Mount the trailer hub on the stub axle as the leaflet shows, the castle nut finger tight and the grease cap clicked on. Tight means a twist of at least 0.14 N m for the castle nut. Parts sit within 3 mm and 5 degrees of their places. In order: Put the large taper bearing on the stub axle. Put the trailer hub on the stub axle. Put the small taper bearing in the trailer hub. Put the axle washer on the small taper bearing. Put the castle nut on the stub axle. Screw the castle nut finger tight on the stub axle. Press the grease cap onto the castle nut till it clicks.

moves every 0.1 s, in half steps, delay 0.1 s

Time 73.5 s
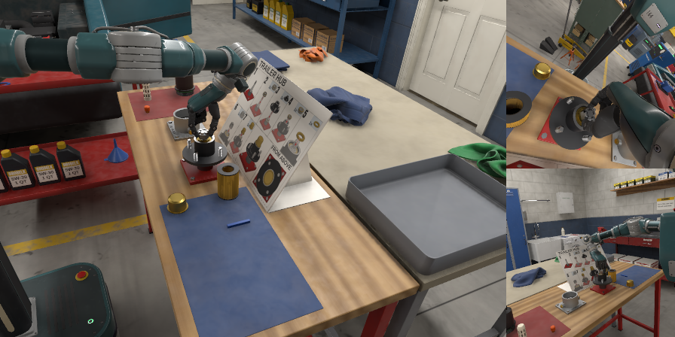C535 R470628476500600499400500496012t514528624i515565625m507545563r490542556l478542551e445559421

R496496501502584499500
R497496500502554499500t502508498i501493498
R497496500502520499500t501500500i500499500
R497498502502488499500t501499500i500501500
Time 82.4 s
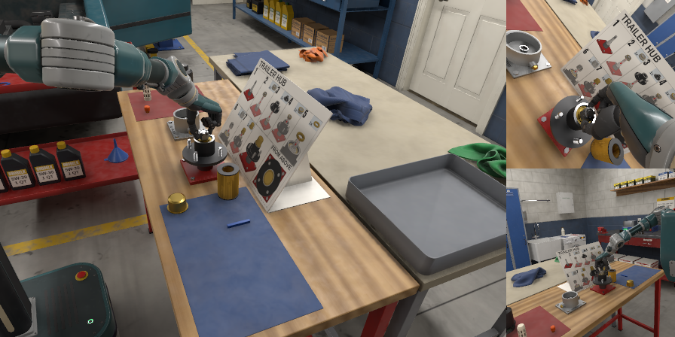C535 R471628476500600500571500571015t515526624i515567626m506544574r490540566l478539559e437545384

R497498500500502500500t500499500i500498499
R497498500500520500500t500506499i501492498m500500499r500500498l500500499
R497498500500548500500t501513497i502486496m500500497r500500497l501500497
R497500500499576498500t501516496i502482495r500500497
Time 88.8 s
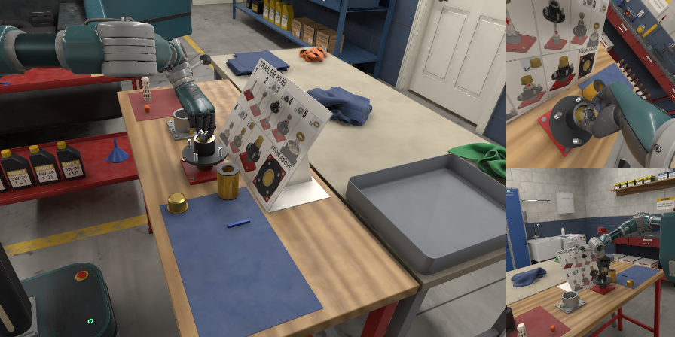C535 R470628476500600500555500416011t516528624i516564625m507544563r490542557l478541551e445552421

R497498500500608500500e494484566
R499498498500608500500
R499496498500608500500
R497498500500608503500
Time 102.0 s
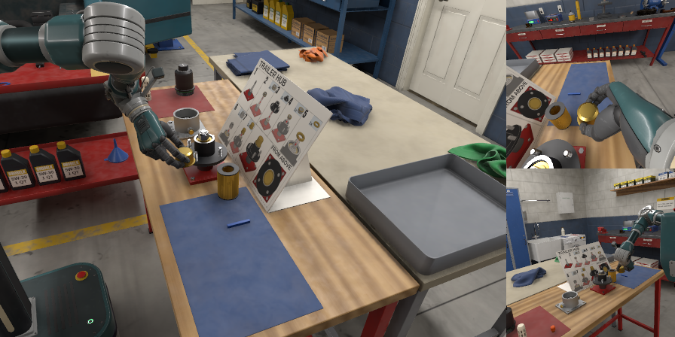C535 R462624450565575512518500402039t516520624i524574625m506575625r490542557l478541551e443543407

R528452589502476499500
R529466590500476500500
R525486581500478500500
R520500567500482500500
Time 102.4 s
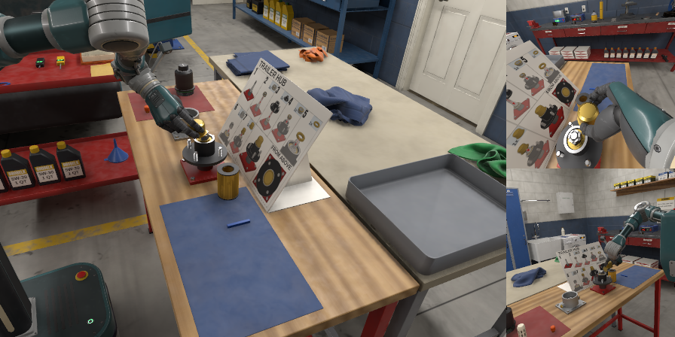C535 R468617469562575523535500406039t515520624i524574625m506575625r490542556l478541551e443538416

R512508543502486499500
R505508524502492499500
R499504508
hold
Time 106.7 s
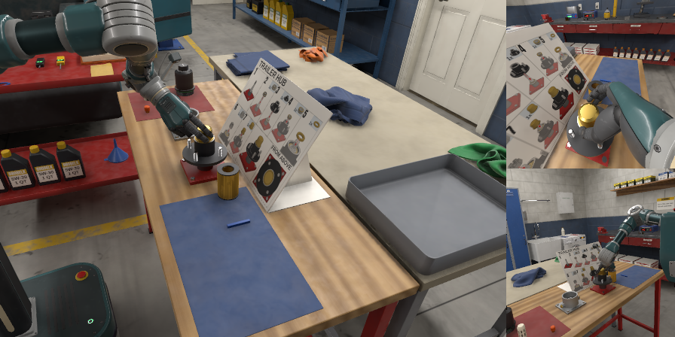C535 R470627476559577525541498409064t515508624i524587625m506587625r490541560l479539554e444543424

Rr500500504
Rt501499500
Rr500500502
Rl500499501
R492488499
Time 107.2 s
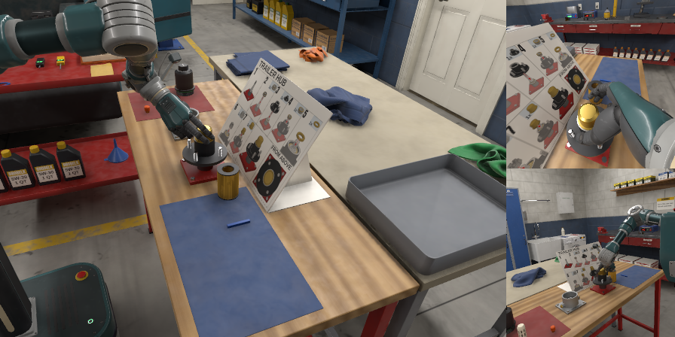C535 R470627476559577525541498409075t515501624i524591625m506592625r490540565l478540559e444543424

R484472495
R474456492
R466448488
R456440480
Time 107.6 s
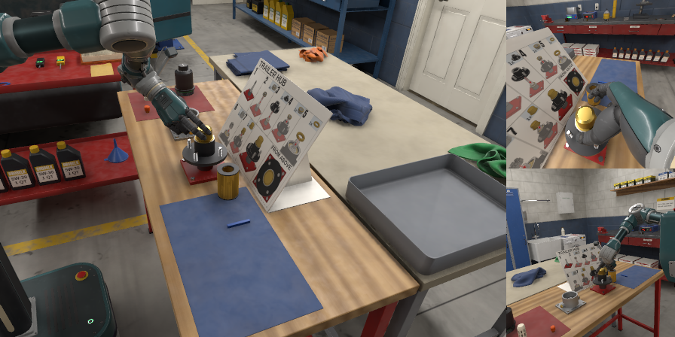C535 R466620475559577525541498409075t515502624i524591625m506592625r490540566l478539560e443538421

R444432474
R435426468
R431422466e483448470
R435428468e474430484
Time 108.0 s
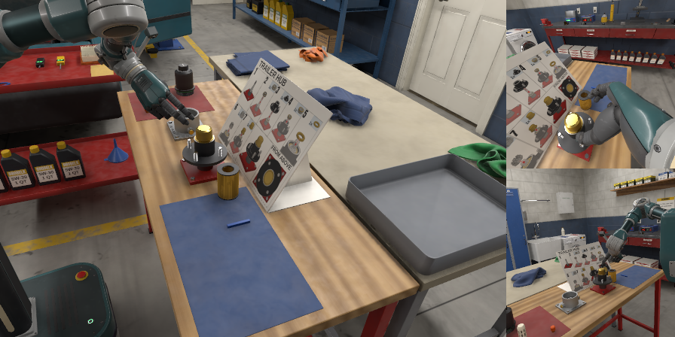C535 R454605468559577525541498409075t515502624i524591625m506592625r490540566l478539560e440529414

R441438474e466418495
R456454480e468432496
R472472488e479462495
R485486493
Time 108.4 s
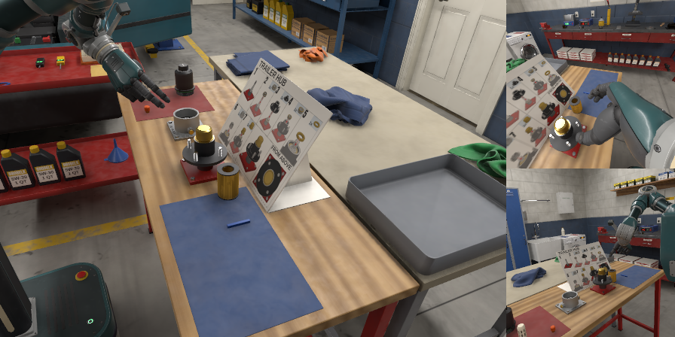C535 R444593463559577525541498409075t515502624i524591625m506592625r490540566l478539560e434515413

hold
R496498501
hold
hold
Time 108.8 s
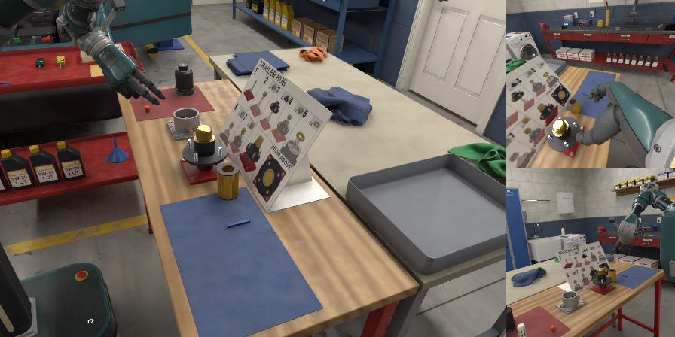C535 R443592462559577525541498409075t515502624i524591625m506592625r490540566l478539560e434515413

R497500502500498500500
hold
R497500500
hold
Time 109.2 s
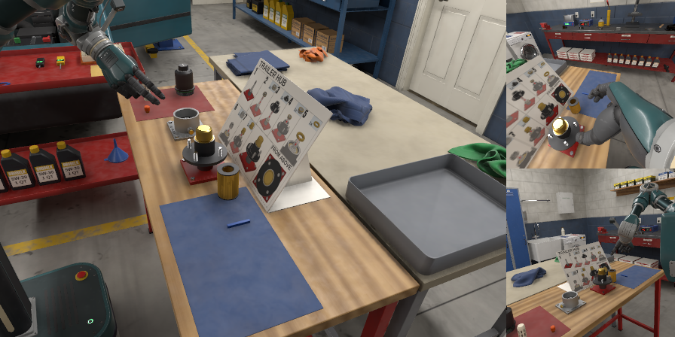C535 R443592462558577525542498409075t515502624i524591625m506592625r490540566l478539560e434515413

hold
hold
hold
hold
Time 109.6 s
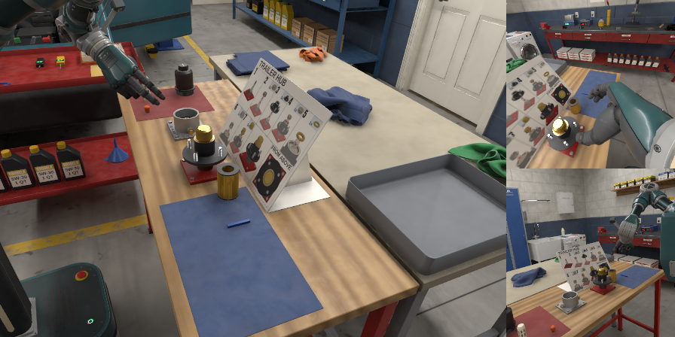C535 R443592462558577525542498409075t515502624i524591625m506592625r490540566l478539560e434515413

hold
hold
hold
hold
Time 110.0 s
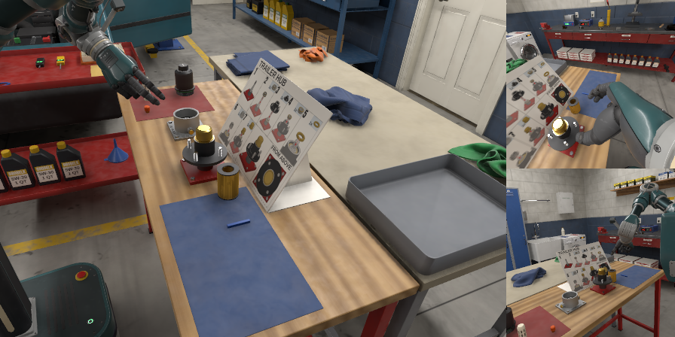C535 R443592462558577525542498409075t515502624i524591625m506592625r490540566l478539560e434515413

done
